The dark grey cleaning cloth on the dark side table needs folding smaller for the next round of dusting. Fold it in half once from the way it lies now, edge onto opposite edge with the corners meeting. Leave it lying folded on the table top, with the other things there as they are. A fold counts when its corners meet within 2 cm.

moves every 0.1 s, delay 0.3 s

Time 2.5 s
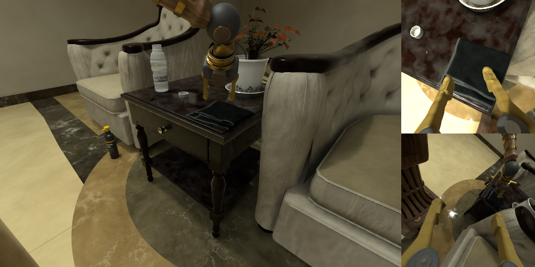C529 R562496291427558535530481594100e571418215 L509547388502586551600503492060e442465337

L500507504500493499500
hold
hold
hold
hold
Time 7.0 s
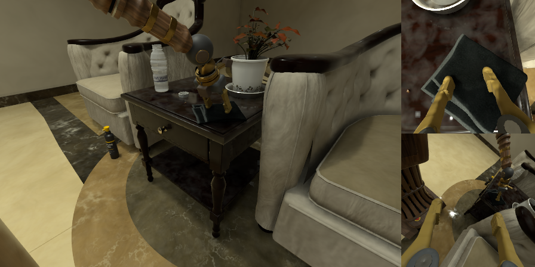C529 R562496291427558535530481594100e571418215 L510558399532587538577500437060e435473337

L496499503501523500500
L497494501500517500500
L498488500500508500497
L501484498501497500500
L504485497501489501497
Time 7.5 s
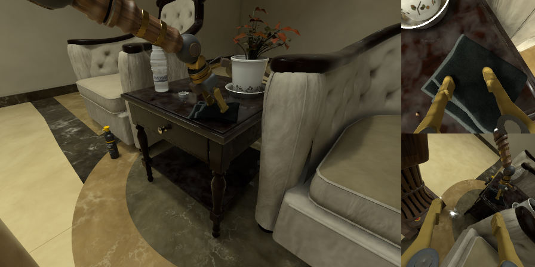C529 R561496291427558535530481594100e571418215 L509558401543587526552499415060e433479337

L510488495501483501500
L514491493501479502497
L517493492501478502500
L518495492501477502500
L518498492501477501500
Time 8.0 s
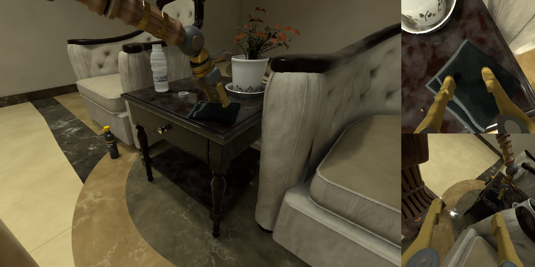C529 R561496291427558535530481594100e571418215 L512553400538587532564500423053e435473337

L518500491502478501497
L517501491502479501500
L514503492501479501500
L510505494501482501500
L505506495501485501500
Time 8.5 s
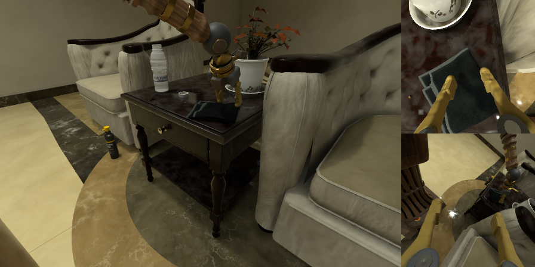C529 R561496291427558535530481594100e571418215 L520553397523587544586503448050e447469337

L501504496
hold
L499499498500499500500
hold
hold
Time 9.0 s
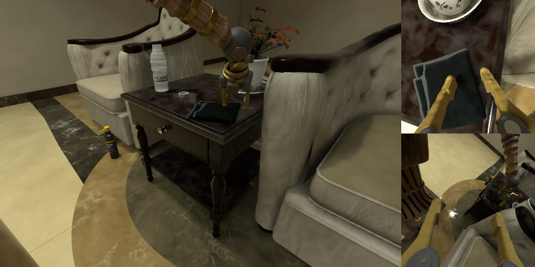C529 R561496291427558535530481594100e571418215 L523555396513587548594505466050e456469336

L498499498
L497501498500499501500
L496503498501498501500
L496505497
L497505497
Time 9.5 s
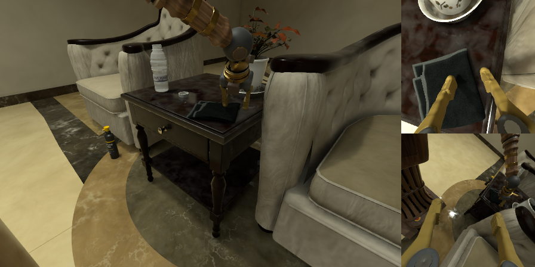C529 R561496291427558535530481594100e571418215 L523555396513587548594505466050e456470336

L498506497500499500500
L498506498
L498506498
L498506497
L498506497
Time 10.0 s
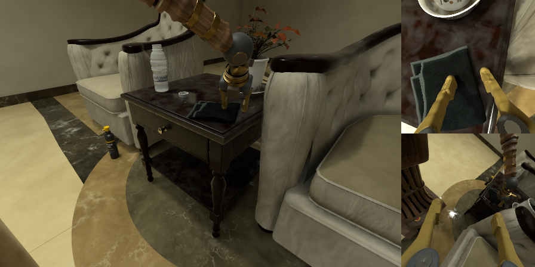C529 R561496291427558535530481594100e571418215 L523558396511587549595505468050e457471335

L498498498
R499500499
L498498498
hold
hold
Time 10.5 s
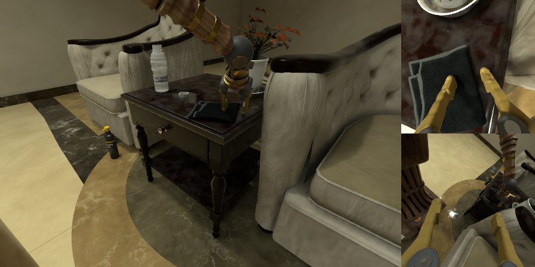C529 R562496291427558535530481594100e571418215 L523559396511587549595506468050e458471335

hold
L497499498500500500487
L496500498500500500474
L495500499
L495500499501500499466
L495500499
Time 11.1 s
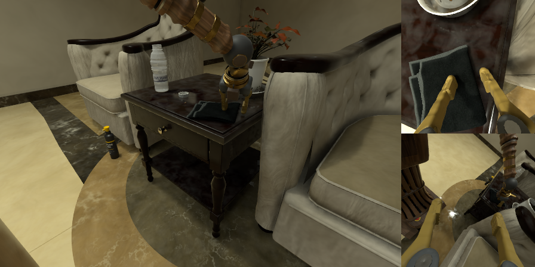C529 R561496291427558535530481594100e571418215 L522559396511587549595506468034e457471335

L495500499
L495500499499500499500
L495499499499500497500
L495499499498500496500
L495496499498500494500
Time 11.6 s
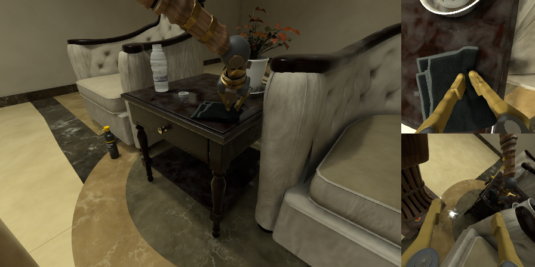C529 R561496291427558535530481594100e571418215 L521559397512586549595505468006e456471336

L494491499497500491500
L492483500497500488500
L489475501496500486500
L487471502495500485500
L489478501496500489500
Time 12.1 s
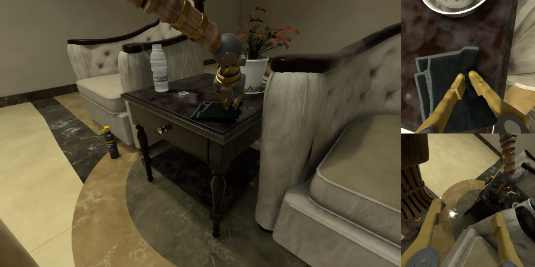C529 R561496291427558535530481594100e571418215 L520556397521586546595493468006e449470337

L493488500
hold
hold
hold
hold
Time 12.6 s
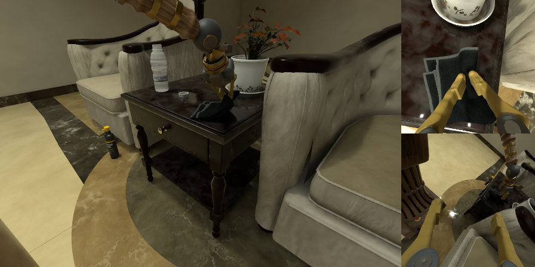C529 R562496291427558535530481594100e571418215 L517549398533585542593479469005e438468337

hold
L499499497
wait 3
L490490501498500494500
L481481504497500489500
L471478507495500484500
L468484508495500483500
L468494509494500483500
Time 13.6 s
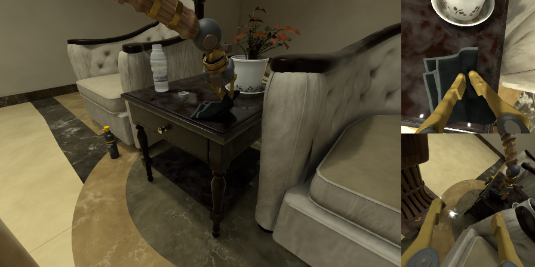C529 R562496291427558535530481594100e571418215 L515548399535584541592476469005e434468337

L470502509495500483500
L473510508495500483500
L476516507495500484500
L480523505497500489500
L485525503
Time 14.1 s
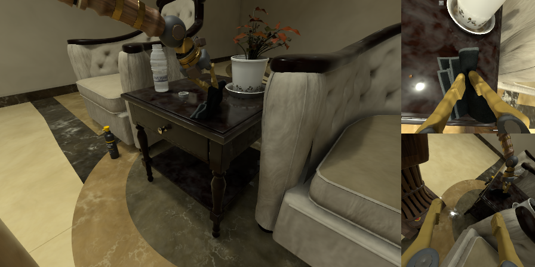C529 R561496291427558535530481594100e571418215 L503544403555576534583452472005e417475334

L491519500
L496509499
hold
hold
hold
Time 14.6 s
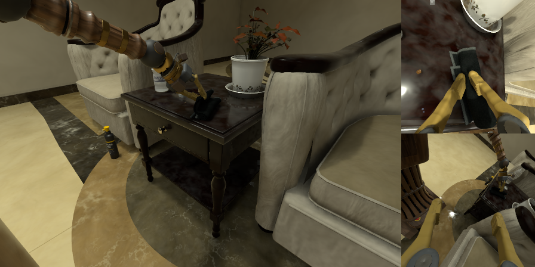C529 R561496291427558535530481594100e571418214 L496553406564570531577441474005e415483333

hold
hold
L501497498
hold
hold
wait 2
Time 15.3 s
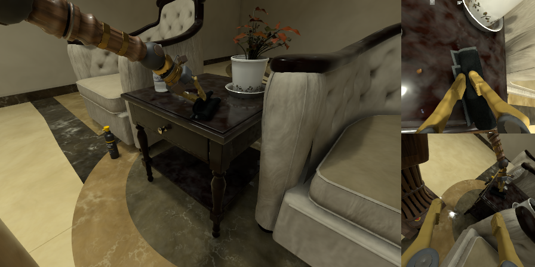C529 R561496291427558535530481594100e571418215 L496553406564570532577441474005e415483333

L499498498500500500521
hold
hold
hold
L496496498
L490492498
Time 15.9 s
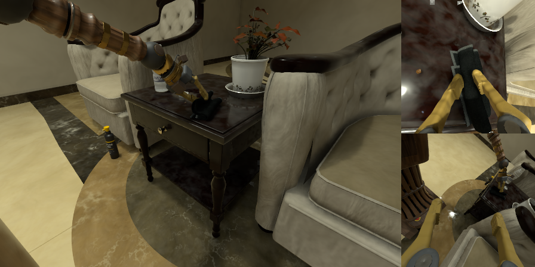C529 R561496291427558535530481594100e571418215 L496553406564570531577441474026e415483333

L484485498501500503500
L478477496503500509500
L480473490504500514493
L485474478506499518500
L494482469506499519486
